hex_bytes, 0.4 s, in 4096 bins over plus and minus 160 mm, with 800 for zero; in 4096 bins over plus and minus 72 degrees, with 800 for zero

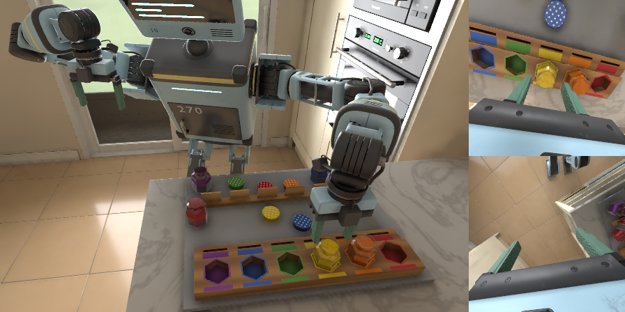R -380 353 762, 0 100 0, 98 0 -20, 110. L 208 488 399, 0 100 -1, 99 0 12, 60. Base. Camera 608, 0 58 82, 100 0 0

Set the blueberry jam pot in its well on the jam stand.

800800800800800800000C6197F7738097FD7346E3800800800
